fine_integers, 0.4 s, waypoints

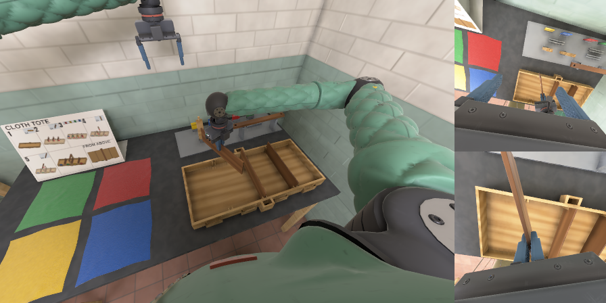R 584 -160 219, 0 0 -100, 38 -92 0, 5. L 796 -27 508, 0 0 -100, 0 -100 0, 110. Base. Head -20 48. Camera 140 -30 712, 62 -23 -75, -34 -94 0
58446,-15980,21864,-30812,-6119,-34,536,79620,-2708,50821,-31394,-8,35,11000,0,0,0,-3503,8371

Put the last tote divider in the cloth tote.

51384,-13592,18317,-31373,-365,31,36,79640,-2688,50811,-31405,-9,24,11000,-1,-2,0,-3511,8365
